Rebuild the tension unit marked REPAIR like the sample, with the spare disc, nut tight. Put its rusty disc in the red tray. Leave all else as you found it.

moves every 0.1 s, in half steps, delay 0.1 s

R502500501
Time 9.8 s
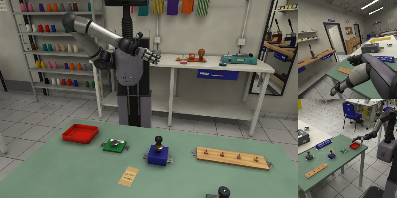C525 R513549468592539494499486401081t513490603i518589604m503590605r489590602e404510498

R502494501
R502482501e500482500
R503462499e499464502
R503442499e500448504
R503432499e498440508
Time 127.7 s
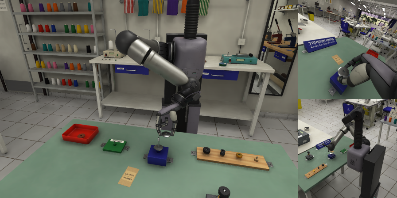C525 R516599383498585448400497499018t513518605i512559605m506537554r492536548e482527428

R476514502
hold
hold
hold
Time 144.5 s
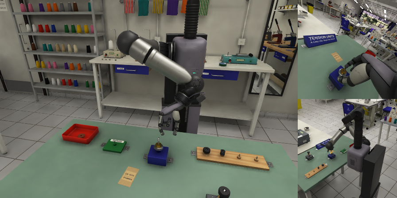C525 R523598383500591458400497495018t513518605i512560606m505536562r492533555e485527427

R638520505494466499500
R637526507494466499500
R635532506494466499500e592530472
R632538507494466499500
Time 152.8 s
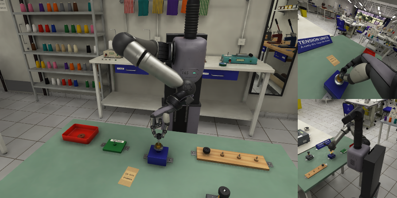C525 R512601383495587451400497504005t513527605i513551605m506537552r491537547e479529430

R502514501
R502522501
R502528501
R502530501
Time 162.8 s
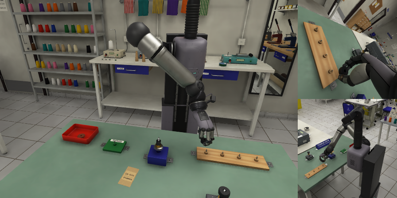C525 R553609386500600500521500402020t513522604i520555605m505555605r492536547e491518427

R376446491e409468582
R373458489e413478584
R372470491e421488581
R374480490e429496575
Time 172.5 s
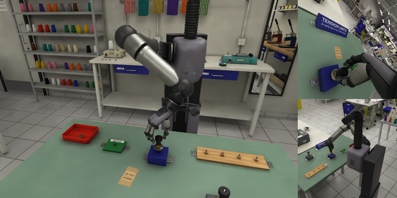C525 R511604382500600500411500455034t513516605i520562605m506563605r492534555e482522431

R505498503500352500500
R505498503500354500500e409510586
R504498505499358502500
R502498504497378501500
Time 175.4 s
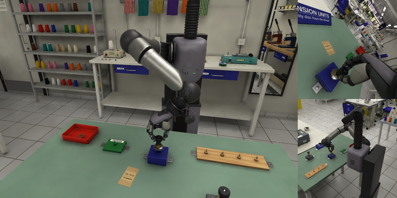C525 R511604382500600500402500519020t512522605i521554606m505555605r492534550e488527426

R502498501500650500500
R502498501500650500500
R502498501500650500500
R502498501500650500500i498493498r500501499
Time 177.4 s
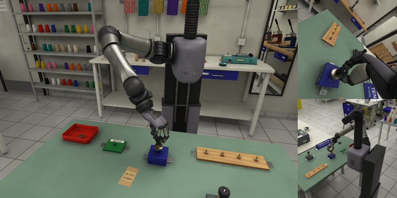C525 R511604382500600500579500438020t512523605i520555606m505555605r492536547e461523451

hold
hold
R503498502499498502500t501507499i499495499m500498500
R503498502499494502500t500502500i500498500m500499500
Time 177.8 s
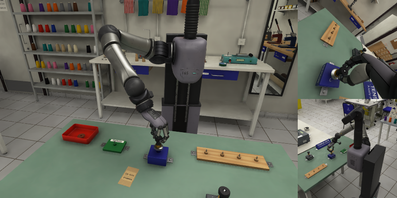C525 R511604382501600500578500437021t513522605i520555606m505555605r492537547e461523451

R503498502499486502500t500499500i500501500m500501500
R502498501500476500500t500498500i500502500m500502500
R502500501500452500500t500497500i500504500m500504500
R502500501500426500500t500496500i500504500m500505500
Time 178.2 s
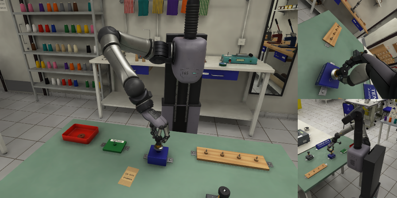C525 R512604382500600500582500443025t512520605i520557606m505557605r492537547e460524451

R502500501500396500500t500496500i500506500m500505500r500499504
R502498501500376500500
R502498501501362498500i500502500r500499504
R503496502501356498500r500499504
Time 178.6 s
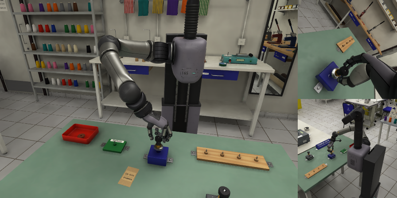C525 R511604382499600500600501492034t512516605i520563606m505562605r492536550e461533446

R503498502501352498500r500499504
R505496503501352498500r500499504
R505498503501352498500
R503496502501352498500
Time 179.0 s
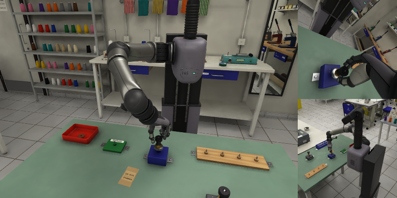C525 R511604382500600499577501564034t512516605i520563606m505562605r492534555e472537433

R503498502502354501500
R503496502502354501500
R502498504501354503500
R501498503500354500500
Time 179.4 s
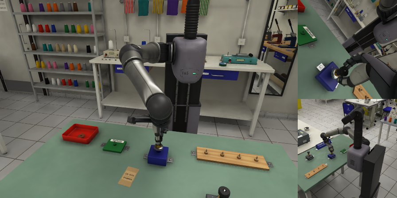C525 R512604382500600500510500600034t512516605i520563606m505562605r492534555e486538424

R501498503500354500500
R502496501500354500500
R502496501501352503500
R502496501501352503500
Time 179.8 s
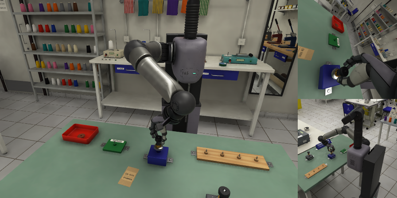C525 R511604382500600499437501578034t512516605i520563606m505562605r492534555e491535422

R503498502502354501500
R502498504502354501500
R502498504500354500500
R502498504500354500500
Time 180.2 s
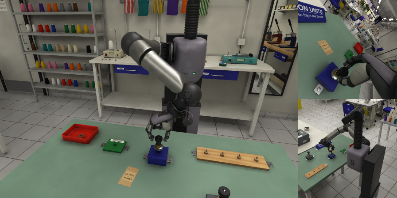C525 R511604382500600500401500511034t512516605i520563606m505562605r492534555e488528425

R503498502500354500500
R503498502500354500500
R503498502500354500500
R502498504500354500500e406502582
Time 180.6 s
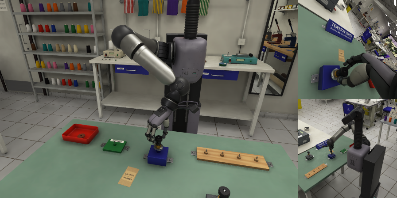C525 R511604382500600500421500439034t512516605i520563606m505562605r492534555e478522433

R502498504499352502500
R502498504499356502500
R503498502497376501500
R504496500497404501500
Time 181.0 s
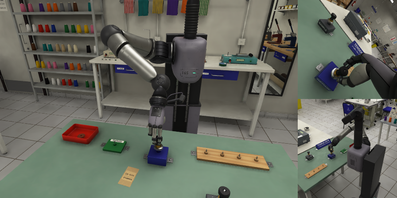C525 R511604382500600501486501401034t512516605i520563606m505562605r492534555e465523445

R504496500498440499500e482500527
hold
hold
R502500501500496500500
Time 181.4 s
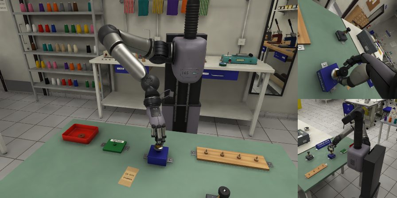C525 R512604382500600500520500402034t512516605i520563606m505562605r492534555e460523451

hold
hold
R502498501500502500500t500506500i500493500m500496500
R502498501500504500500t500507500i500492500m500495500
R502498501500506500500i500492499m500495500
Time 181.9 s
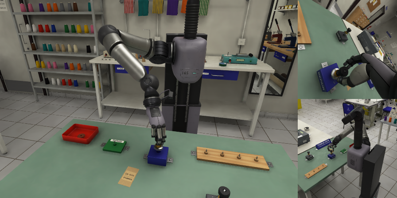C525 R512604382500600500521500402032t512517605i520561606m505562605r492534555e460523451

R502498501500510500500t500506500i500492499m500495500
R502500501500528500500t500501499i500497499m500495500
R502500501500552500500m500495499
R503500502500586500500t501506499i499496499m500499499
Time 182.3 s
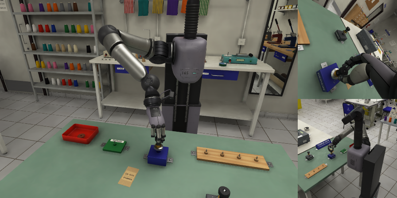C525 R511604382500600500515500401022t512521605i521555606m505556606r492534555e460523451

R502500501500616500500t501511498i499494499m500497499r500500499e550498437
R503498502499636502500t502515497i499492498m500495498r500500497
R502498501499646502500
R502498501499650502500
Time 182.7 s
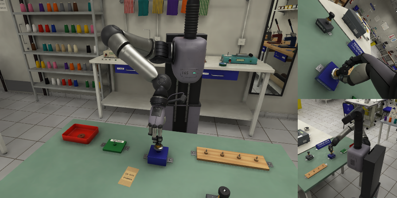C525 R512604382501600501464501407021t512522605i521555606m505556605r492534554e466522443

R502498501499650502500i498492498r500500498
R502498501499650502500i498493498r500500498
R502498501499650502500e572536442
R503498502499650502500r500500498
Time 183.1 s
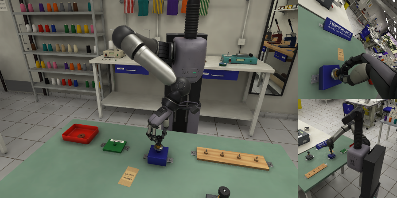C525 R511604382501600500408501460020t512522605i520554606m505555605r492534551e480523431

R503498502499650502500
R502498504502650501500
R502500504502650501500t503514496r500501498e537534475
R503498502500650500500
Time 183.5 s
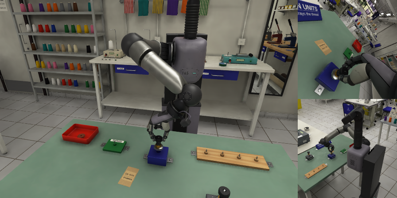C525 R511604382500600500407500538020t511522605i520554606m505555605r492534549e489530424

R503498502500650500500
R503498502500650500500
R502498501500650500500r500501499
R502498501500650500500
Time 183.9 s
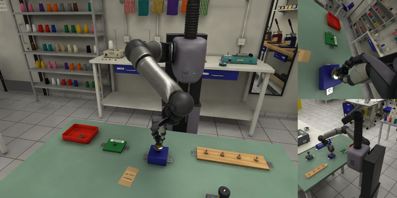C525 R512604382500600500462500593020t512522605i520554606m505555605r492535548e491535422

R502498501500652500500
R502498501500652500500
R502498501500652500500
R502498501501650498500
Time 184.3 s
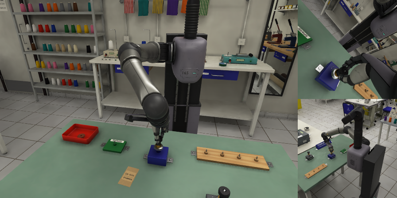C525 R512604382500600499540501592020t512523605i520555606m505556605r492536547e483537426

R502498501501650498500
R502498501501650498500
R502498501501652498500
R502498501501652498500
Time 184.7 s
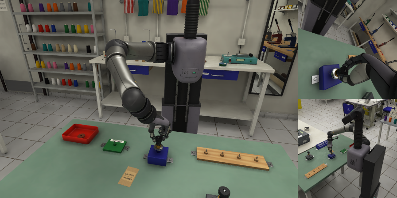C525 R511604382499600499593501536020t513523605i520555606m505556605r492536547e469535436

R503498502499648497500
R503498502499624497500
R503498502498596499500
R503498502499560497500t501513497i499491498m500494498
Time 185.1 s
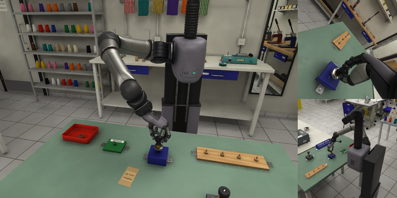C525 R511604382499600500591501460020t513523605i520555606m505556605r492536547e460528448

hold
R502498501
hold
hold
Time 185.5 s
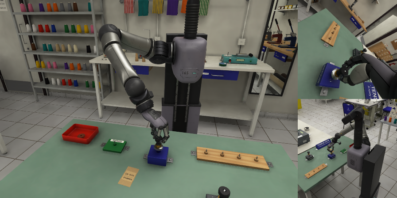C525 R512604382500600500578500437020t511522605i521554606m506556605r492536547e461522450

hold
R502498501499498502500t502510497i499495498m499495498
R502498501499496502500t501503499i499498499m500498499
R502498501500488500500t500499500i500501500m500501500
R502498501500476500500t500498500i500502500m500502500
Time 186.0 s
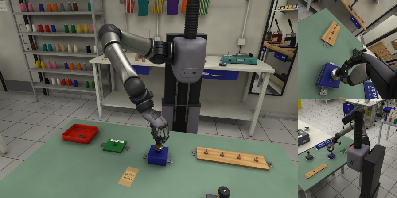C525 R512604382500600500579500438021t511522605i521555606m505556605r492536547e461522450

R502498501500452500500t500497500i500503500m500504500
R502498501500424500500t500496500i500504500m500505500
R500500500500396500500t501495500i500508500m500505500r500499504
R502500501500376500500t501497500i499506500m500503500r500498505
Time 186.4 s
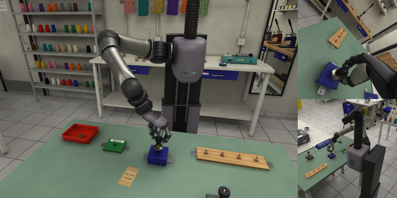C525 R511604382499600500592501461029t511518605i521559606m505561605r492536547e460528449

R503498499500362500500r500498506
R504498500501356498500i499500500r500499504
R506496501501352498500r500500503
R505498503501352498500r500500502
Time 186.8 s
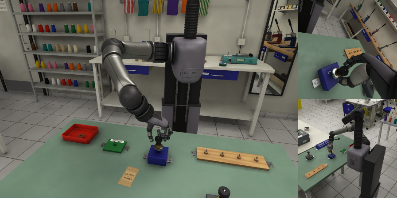C525 R511605382499600500595501530035t512516605i520563606m505563605r492534554e466535439

R504498505501352498500
R502498504501354498500
R502496504502354501500
R503496502502354501500
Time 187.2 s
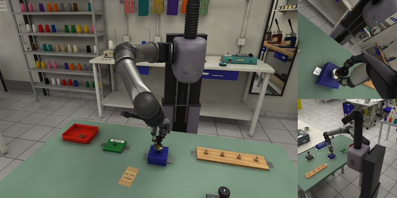C525 R511605382500600499547501588035t512516605i520563606m505563605r492534555e479538427

R503496502502354501500
R502498501502354501500
R502496501502352501500
R501498503500352500500
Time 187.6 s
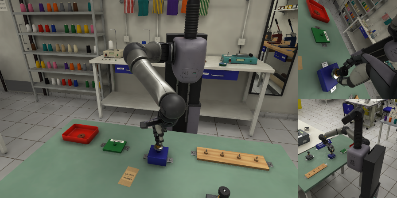C525 R512605382500600500472500596035t512516605i520563606m505563605r492534555e490537422

R501498503500352500500
R501498503500354500500
R502496501500354500500
R503496502499354502500
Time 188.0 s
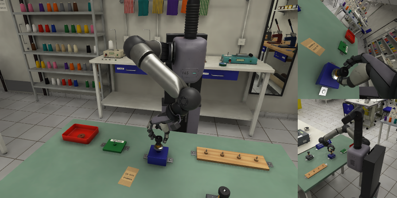C525 R511605382500600500412501548035t512516605i520563606m505563605r492534555e490531423

R503498502499354502500
R502498504499354502500
R502498504502354501500
R503498502502354501500
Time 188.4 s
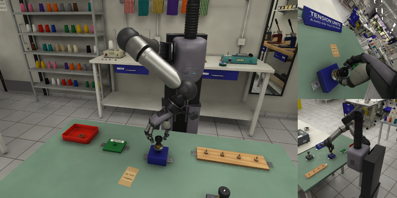C525 R511605382500600499404500473035t512516605i520563606m505563605r492534555e484524429

R503498502502354501500
R505498503500354500500e407502581
R505498503500354500500
R504498505498356499500
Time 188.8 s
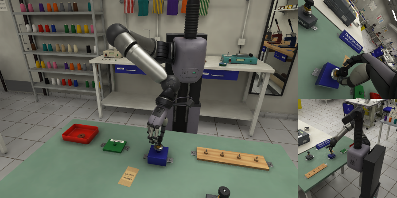C525 R511605382500600501450501413035t512516605i520563606m505563605r492534555e472521439

R503498502497376501500
R502496501496404500500
R503496499497440501500
hold
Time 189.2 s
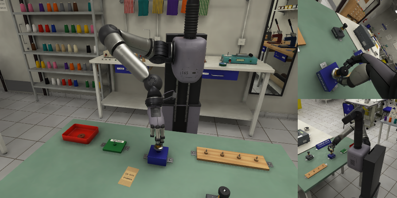C525 R511605383500600500511500401035t512516605i520563606m505563605r492534555e462522449

hold
R502498501500496500500
R502498501
hold
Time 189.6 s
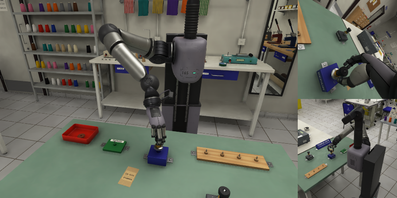C525 R512604382500600500520500402035t512516605i520563606m505563605r492534555e461522451

Rt500505500i500494500m500496500
R502500501500502500500t500506500i500493500m500495500
R502500501500504500500i500493500m500495500
R503500502500506500500t500505500i500493500m500495500
R503498502500510500500t500505500i500497500m500495500
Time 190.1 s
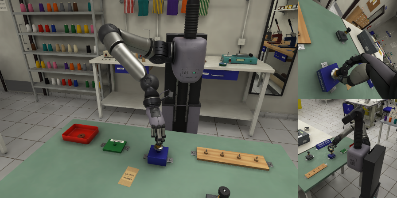C525 R511604382500600500520500402024t512521605i520557606m505558605r492534555e461522451

R503498502500528500500t501500500i500498499m500495500e502510492
R502500501500550500500t501504499i499495498m500498499
R502500501500586500500t501508498i499492498m500497498r500500499
R502500501500616500500t501512497i499491498m500495498r500500497
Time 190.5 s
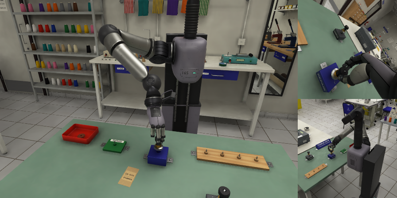C525 R512604382500600500508500400022t512521605i520555606m505556606r492534555e461522450

R502498501499636502500t501512497m500495498
R502498501499646502500e584502414
R502498501499650502500t502512497r500500498
R502498501499650502500r500500498
